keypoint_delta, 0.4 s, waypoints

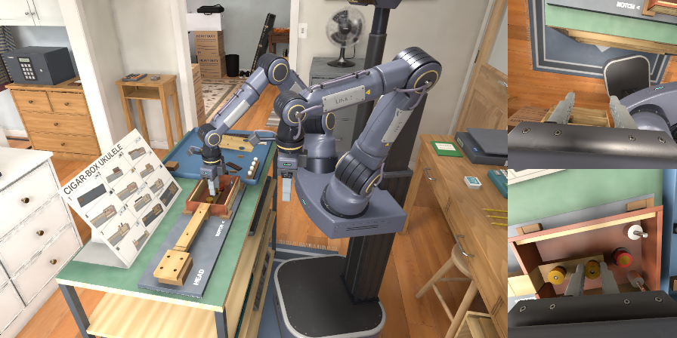R -158 695 1023, 0 100 0, 31 0 95, 24. L 80 490 720, 0 100 0, 16 0 99, 58. Base. Camera 1606, -1 51 86, 100 2 0

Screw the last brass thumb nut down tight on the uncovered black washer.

R501500500479501533519501468 B500500500
